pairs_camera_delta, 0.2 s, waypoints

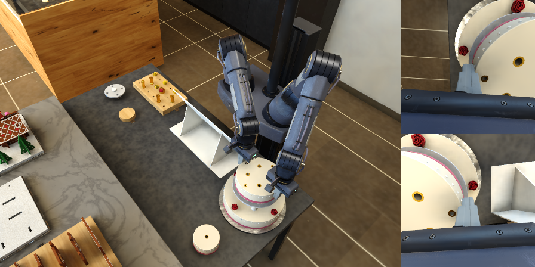R 171 120 1273, -1 65 76, -61 -60 51, 0. L 295 238 1168, 0 67 74, -61 -59 53, 0. Base. Camera 1235, 0 -66 -75

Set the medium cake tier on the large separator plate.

R: position x=+3 y=+11 z=+6 rotation rx=-0.4 ry=-0.1 rz=-0.5 grip=+1 | L: position x=-4 y=+7 z=+12 rotation rx=+0.7 ry=-0.2 rz=+0.6 | base forward=+0 left=+0 turn_left=+0.0
